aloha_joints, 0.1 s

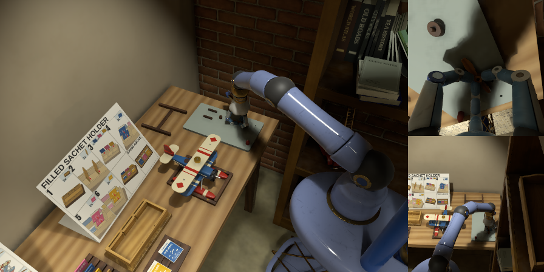R joints 2 70 -28 62 32 56 104, 635 -164 12, -1 0 -100, -72 -69 1, 12, tips 0 -12 133, 17 9 133, -10 5 133. Torso joints 573. Base. Camera 20 681 1075, 48 -48 -74, -74 -67 -5
[0.034, 1.217, -0.496, 1.077, 0.565, 0.982, 1.812, 0.09, 0.000, -0.012, 0.133, 0.017, 0.009, 0.133, -0.010, 0.005, 0.133, 0.573, 0.000, 0.000, 0.000]

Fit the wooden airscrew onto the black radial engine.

[0.035, 1.218, -0.495, 1.076, 0.566, 0.981, 1.812, 0.00, 0.000, -0.011, 0.131, 0.011, 0.006, 0.130, -0.005, 0.003, 0.130, 0.573, 0.000, 0.000, 0.000]
